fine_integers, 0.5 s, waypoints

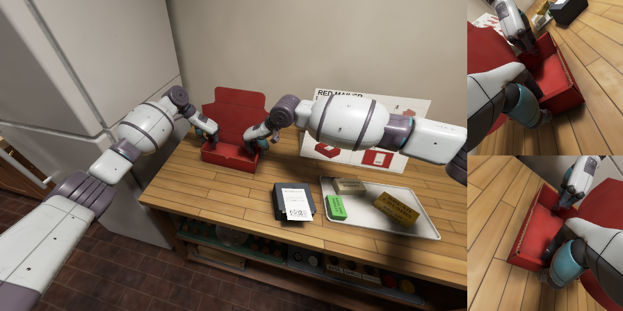R 751 -119 56, 5 -19 -98, 52 85 -14, 6, tips 23 38 152, 24 73 152, 9 56 78. L 835 90 41, 12 -3 -99, 19 98 -1, 0, tips 21 -44 153, 25 -68 152, 9 -57 75. Base. Head -2 44. Camera 190 -3 594, 72 -2 -70, -3 -100 0
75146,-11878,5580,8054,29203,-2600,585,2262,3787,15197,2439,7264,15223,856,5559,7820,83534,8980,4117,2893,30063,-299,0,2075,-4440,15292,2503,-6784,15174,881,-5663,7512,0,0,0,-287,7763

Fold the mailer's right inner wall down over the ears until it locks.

75344,-11893,5379,8052,29204,-2600,0,2120,4184,15116,2474,7086,15126,855,5514,7875,83516,9010,2623,2899,30213,-408,0,2386,-6960,14326,2697,-5464,14607,878,-5559,7892,-6,-6,-7,-281,7760
